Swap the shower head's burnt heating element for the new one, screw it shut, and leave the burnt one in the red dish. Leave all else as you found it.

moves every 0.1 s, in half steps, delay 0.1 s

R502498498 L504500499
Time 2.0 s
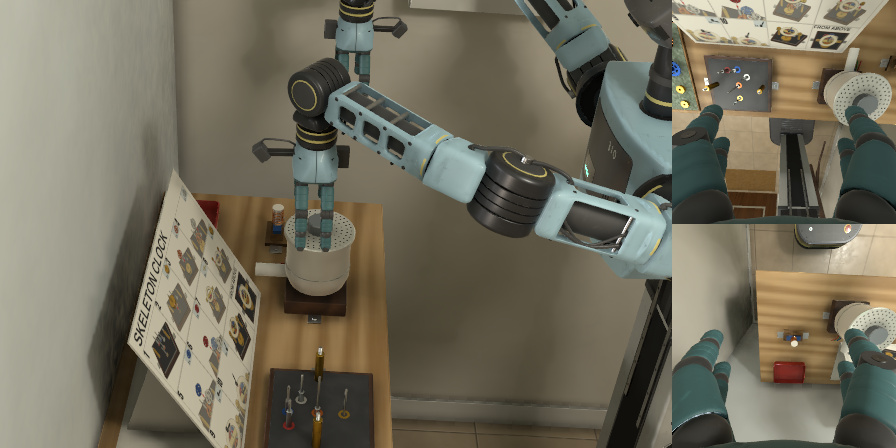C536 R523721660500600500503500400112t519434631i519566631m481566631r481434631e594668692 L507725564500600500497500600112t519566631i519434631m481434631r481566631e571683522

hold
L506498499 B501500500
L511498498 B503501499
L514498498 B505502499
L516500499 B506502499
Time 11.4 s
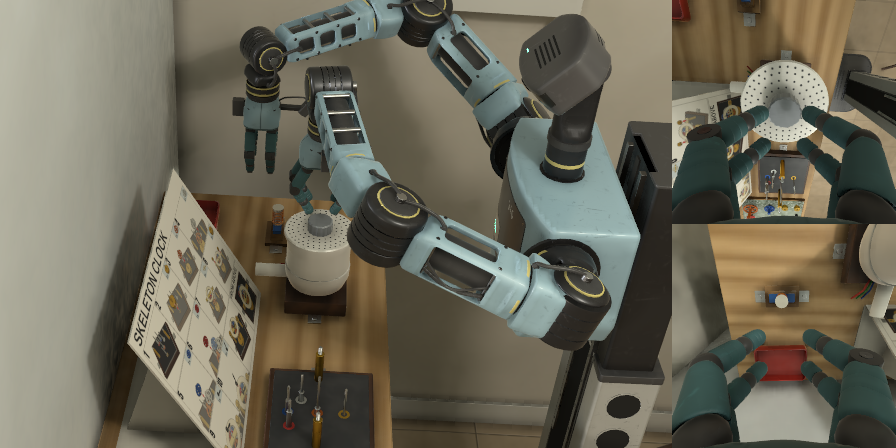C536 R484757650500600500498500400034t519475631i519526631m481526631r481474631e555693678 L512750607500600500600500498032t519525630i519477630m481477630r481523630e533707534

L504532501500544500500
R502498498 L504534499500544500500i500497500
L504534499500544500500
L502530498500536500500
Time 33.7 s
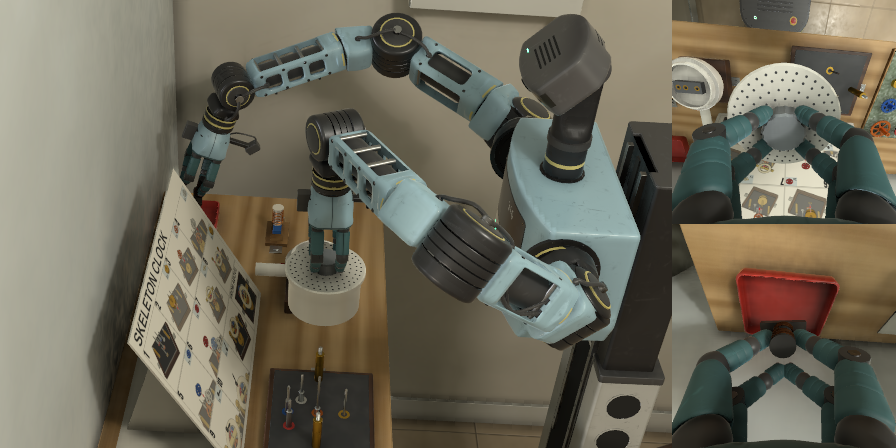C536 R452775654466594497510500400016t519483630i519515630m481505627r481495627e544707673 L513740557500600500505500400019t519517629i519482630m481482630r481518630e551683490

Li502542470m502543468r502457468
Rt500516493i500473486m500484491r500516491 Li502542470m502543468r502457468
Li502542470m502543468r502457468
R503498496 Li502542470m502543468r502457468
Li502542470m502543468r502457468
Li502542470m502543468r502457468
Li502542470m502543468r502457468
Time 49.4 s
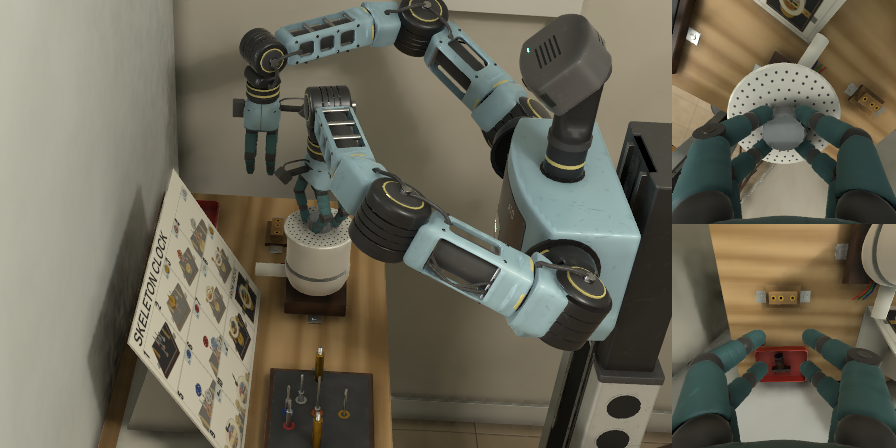C536 R484758651500600500499500400034t518475631i519525631m481525631r481475631e555700682 L512758607500600500457500590019t519517630i519482630m481482630r481518630e534704534

L502498500502638500500i503542469m503543468r503457466
L502498500500636500500i503542470m503543469r503457466
L502498500500636500500i503542470m503543469r503457466
L502498500500636500500i503542470m503543469r503457466
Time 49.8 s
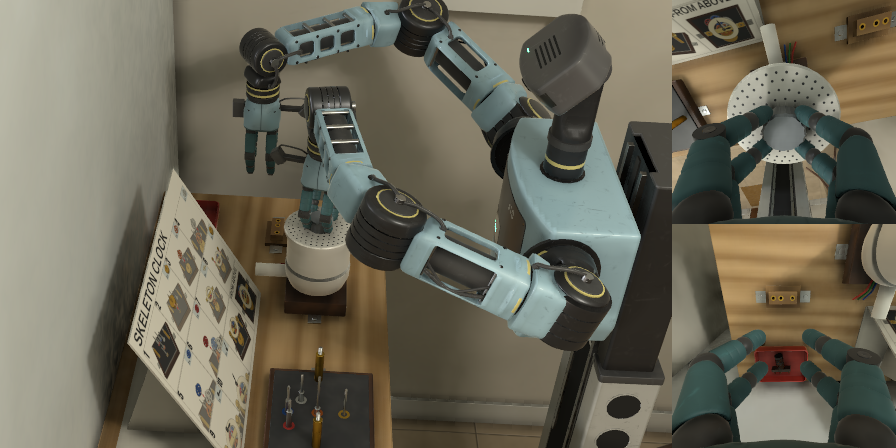C536 R484757651500600500499500400034t518475631i519525631m481525631r481475631e555700682 L512758607500600500543500590019t519517630i519482630m481482630r481518630e533708533

L502498500500638500500i503542469m503543468r503457465
L502498500500638500500i503542469m503543468r503457465
L502498500500638500500i503542470m503543469r503457466
L502498500500638500500i503542470m503543469r503457466
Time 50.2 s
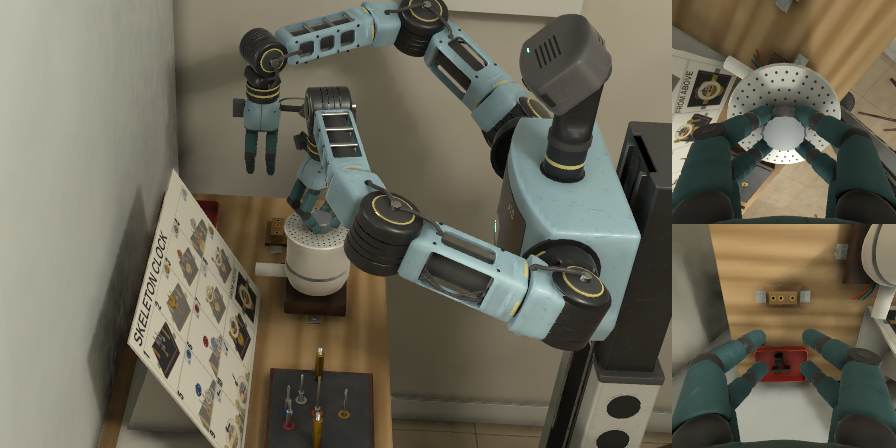C536 R484758651500600500499500400034t518475631i519525631m481525631r481475631e555700682 L512758607500600500591500542019t519517630i519482630m481482630r481518630e532710533

L502498500500638500500i503542470m503543469r503457466
L502498500500638500500i503542470m503543469r503457466
L502498500500638500500i503542470m503543469r503457466
L502498500500630500500t499481493i502534480m502535479r502464477
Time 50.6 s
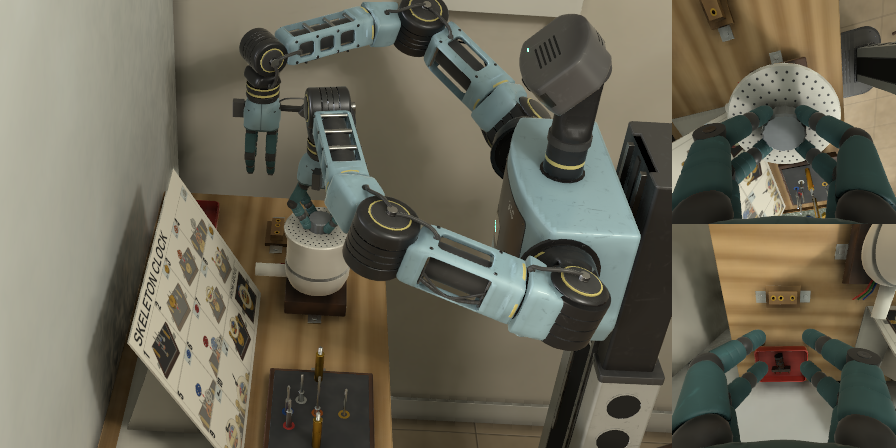C536 R484758651500600500499500400034t518475631i519525631m481525631r481475631e555700682 L512758607500600500593500464019t519517630i519482630m481482630r481518630e532712533

L502498500500596500500t499493498i501513495m501513495r501486494
L502498500500558500500t500501500i500499500m500499500r500501500
Lt500503500i500497500m500497500r500503500
Lt500504500i500495500m500495500r500504500
